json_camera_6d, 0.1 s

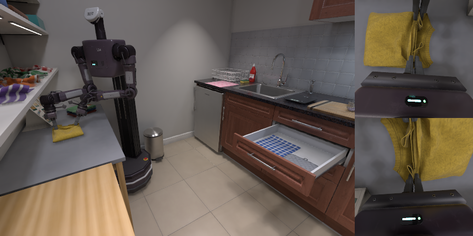R -886 72 1244, 9 95 29, 57 19 -80, 4. L -780 42 1308, -35 93 -3, -56 -19 80, 4. Base. Camera 1356, -2 -92 -39
{"right": {"position": [-0.886, 0.072, 1.244], "rotation": [0.819, -0.237, 0.523, 0.567, 0.190, -0.802], "gripper": 0.004}, "left": {"position": [-0.780, 0.042, 1.308], "rotation": [-0.746, -0.302, -0.594, -0.564, -0.188, 0.804], "gripper": 0.004}, "base": [0.000, 0.000, 0.000]}

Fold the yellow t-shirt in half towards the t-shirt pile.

{"right": {"position": [-0.887, 0.074, 1.248], "rotation": [0.819, -0.231, 0.525, 0.566, 0.180, -0.804], "gripper": 0.003}, "left": {"position": [-0.782, 0.046, 1.312], "rotation": [-0.748, -0.304, -0.590, -0.563, -0.180, 0.807], "gripper": 0.001}, "base": [0.000, 0.000, 0.000]}
